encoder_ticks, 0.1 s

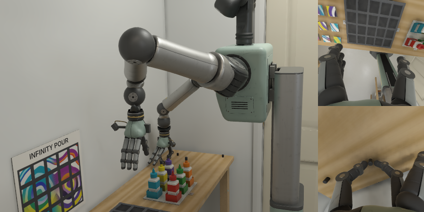R joints 74 40 -122 53 -47 14 51, 570 -444 841, 0 1 -100, 48 87 0, 14, tips 0 -17 145, 23 103 129, 0 15 146, -23 100 131. L joints 127 54 -133 134 -68 7 -107, 392 274 1125, 0 0 -100, 0 -100 0, 126, tips 0 76 145, 23 -74 147, 0 -74 147, -23 -74 147. Torso joints 907. Base. Camera -159 1394 1575, 37 -91 -20, -93 -37 -4
2891,2498,655,2647,1508,2205,2629,14,0,-17,145,23,103,129,0,15,146,-23,100,131,3498,2667,531,3569,1279,2130,827,126,0,76,145,23,-74,147,0,-74,147,-23,-74,147,907,0,0,2048

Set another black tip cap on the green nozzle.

2892,2498,655,2648,1508,2205,2630,7,0,-13,145,23,102,129,0,11,146,-23,103,129,3498,2667,531,3569,1279,2130,827,126,0,76,145,23,-74,147,0,-74,147,-23,-74,147,907,0,0,2048
